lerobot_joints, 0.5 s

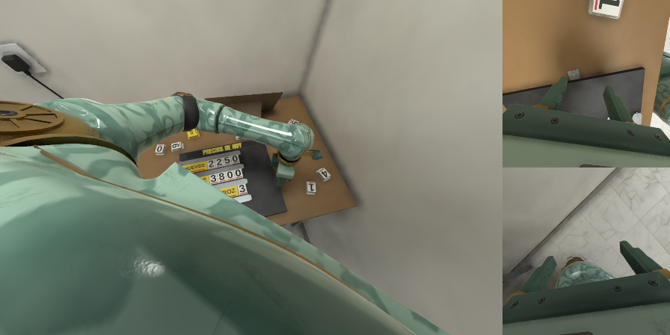R joints -27 5 -10 70 134 58 94, 55 -313 562, -3 -39 -92, -96 -23 13, 110. L joints 56 25 -83 103 88 -107 -139, 370 74 865, 0 0 -100, -94 -35 0, 63. Torso joints 399. Base. Head 32 63. Camera 100 33 1416, 39 24 -89, 53 -85 0
{"right_j1.pos": -26.9, "right_j2.pos": 5.3, "right_j3.pos": -10.2, "right_j4.pos": 69.7, "right_j5.pos": 133.6, "right_j6.pos": 57.6, "right_j7.pos": 93.8, "right_grip.pos": 100, "left_j1.pos": 55.9, "left_j2.pos": 25.2, "left_j3.pos": -82.7, "left_j4.pos": 103.4, "left_j5.pos": 88.4, "left_j6.pos": -107.0, "left_j7.pos": -138.9, "left_grip.pos": 57, "t1.pos": 398.9, "forward.pos": 0.0, "left.pos": 0.0, "turn_left.pos": 0.0, "pan.pos": 31.9, "tilt.pos": 63.0}

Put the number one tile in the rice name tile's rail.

{"right_j1.pos": -26.8, "right_j2.pos": 5.3, "right_j3.pos": -10.2, "right_j4.pos": 69.6, "right_j5.pos": 133.8, "right_j6.pos": 57.5, "right_j7.pos": 93.7, "right_grip.pos": 100, "left_j1.pos": 56.3, "left_j2.pos": 13.5, "left_j3.pos": -83.2, "left_j4.pos": 90.3, "left_j5.pos": 86.8, "left_j6.pos": -105.6, "left_j7.pos": -138.7, "left_grip.pos": 57, "t1.pos": 398.9, "forward.pos": -0.1, "left.pos": 0.0, "turn_left.pos": 0.0, "pan.pos": 31.9, "tilt.pos": 63.0}
